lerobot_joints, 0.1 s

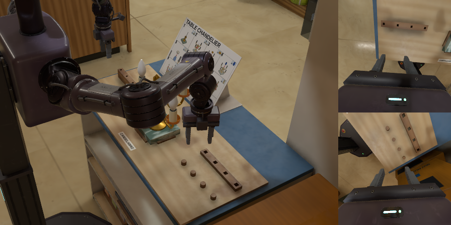R joints 143 66 -143 111 -80 16 63, 424 -368 1067, 0 1 -100, 89 -45 0, 58. L joints 129 69 -138 111 -76 9 -51, 420 362 1010, 0 0 -100, 1 -100 0, 52. Torso joints 795. Base. Camera -199 -1228 2022, 40 67 -62, 86 -50 1
{"right_j1.pos": 142.6, "right_j2.pos": 66.3, "right_j3.pos": -143.4, "right_j4.pos": 111.0, "right_j5.pos": -79.7, "right_j6.pos": 16.5, "right_j7.pos": 63.4, "right_grip.pos": 52, "left_j1.pos": 129.4, "left_j2.pos": 68.8, "left_j3.pos": -137.6, "left_j4.pos": 111.4, "left_j5.pos": -75.7, "left_j6.pos": 8.7, "left_j7.pos": -51.5, "left_grip.pos": 47, "t1.pos": 794.8, "forward.pos": 0.0, "left.pos": 0.0, "turn_left.pos": 0.0}

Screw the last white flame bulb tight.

{"right_j1.pos": 142.7, "right_j2.pos": 66.4, "right_j3.pos": -143.3, "right_j4.pos": 111.2, "right_j5.pos": -79.8, "right_j6.pos": 16.5, "right_j7.pos": 63.6, "right_grip.pos": 52, "left_j1.pos": 129.4, "left_j2.pos": 68.8, "left_j3.pos": -137.6, "left_j4.pos": 111.4, "left_j5.pos": -75.7, "left_j6.pos": 8.7, "left_j7.pos": -51.5, "left_grip.pos": 47, "t1.pos": 794.8, "forward.pos": 0.0, "left.pos": 0.0, "turn_left.pos": 0.0}
